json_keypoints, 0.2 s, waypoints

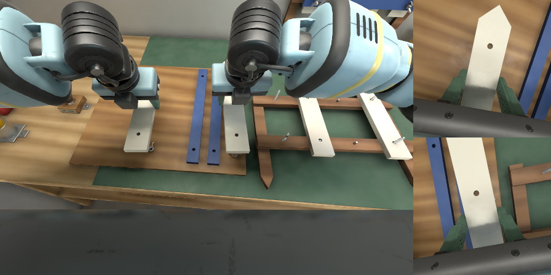R 506 -66 896, 31 0 -95, 1 -100 0, 49. L 494 154 896, 30 0 -95, 0 -100 0, 49. Base. Head 0 60. Camera 196 0 1247, 50 0 -87, 0 -100 0
{"right": {"points": [469.1, -65.8, 1010.4, 505.5, -31.3, 896.1, 506.3, -100.5, 896.4]}, "left": {"points": [458.1, 153.5, 1010.3, 493.8, 119.2, 895.6, 493.9, 188.3, 895.8]}, "base": [0.0, 0.0, 0.000], "head": [0.001, 1.049]}

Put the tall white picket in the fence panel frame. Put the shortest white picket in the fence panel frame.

{"right": {"points": [466.2, -120.8, 1013.8, 500.9, -91.1, 898.9, 503.2, -150.7, 899.6]}, "left": {"points": [452.2, 98.5, 1013.3, 488.6, 70.1, 898.6, 487.1, 129.2, 898.8]}, "base": [-0.1, 0.0, 0.000]}
